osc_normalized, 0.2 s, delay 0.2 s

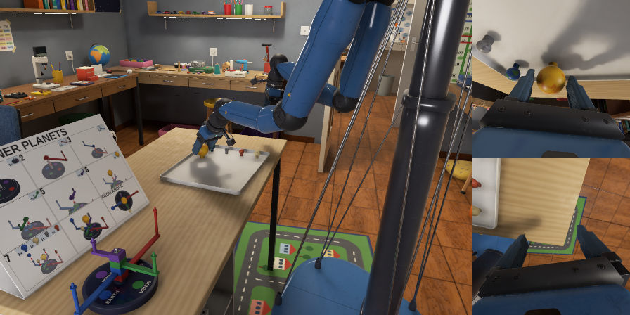R 476 -298 139, 16 -3 -99, 56 -82 12, 94. L 624 4 44, 54 -15 -83, 27 96 0, 62. Base. Camera -106 1075 535, 44 -81 -38, -88 -48 2

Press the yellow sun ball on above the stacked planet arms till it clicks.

[0.000, 0.000, 0.000, 0.000, 0.000, 0.000, -1.00, 0.004, -0.002, -0.004, 0.000, 0.000, 0.000, 0.10, 0.000, 0.000, 0.000]
